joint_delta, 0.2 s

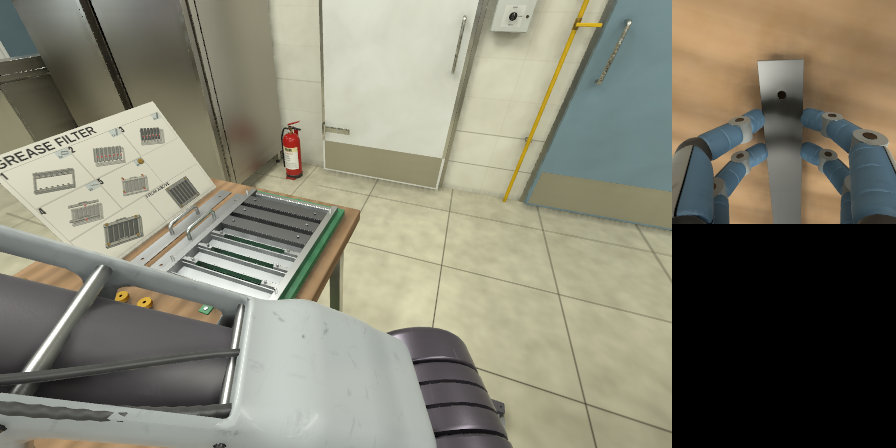R joints -48 50 76 0 54 -79, 744 504 30, -1 0 -100, -60 80 1, 30, tips 19 -24 146, 18 23 146, -18 23 146, -18 -23 146. Torso joints 392. Base. Camera 277 126 535, 53 -58 -62, -74 -67 0

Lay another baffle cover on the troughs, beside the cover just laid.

R509461515500524492485t500515495i500479493m500478492r500522492 B500500500
